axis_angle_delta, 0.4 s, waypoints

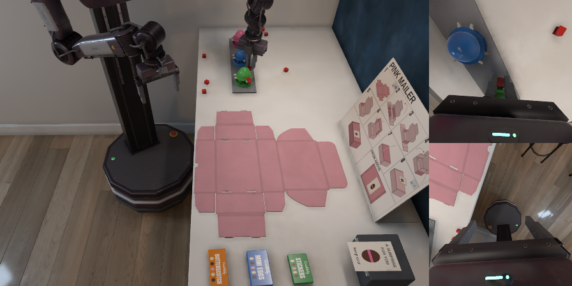R 375 1 985, 0 0 -100, 0 -100 0, 110. L 259 456 860, 0 0 -100, 87 50 0, 15. Base. Camera 1199 -263 1698, -57 33 -75, 50 86 -1

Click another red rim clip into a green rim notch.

right position: 0.0 0.0 0.0; rotation: 0.74 -0.68 0.01 0.1
left position: 0.2 -0.1 0.0; rotation: -0.02 -0.17 -0.98 0.4; gripper: 0.1
base: 0.0 0.0 0.0
